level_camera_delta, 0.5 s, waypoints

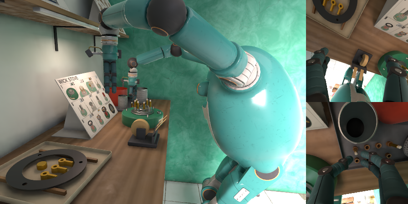R -128 298 1291, -1 100 9, 17 -8 98, 17, tips 0 -18 145, 12 16 147, -12 16 146. L -158 123 729, -1 100 1, -24 -1 97, 126, tips 0 75 145, 12 -74 147, -12 -74 147. Base. Camera 386, 1 24 97, 100 -4 0

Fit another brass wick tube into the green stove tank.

R502537498500500501501t500500500i500500500m500500500 L500500500
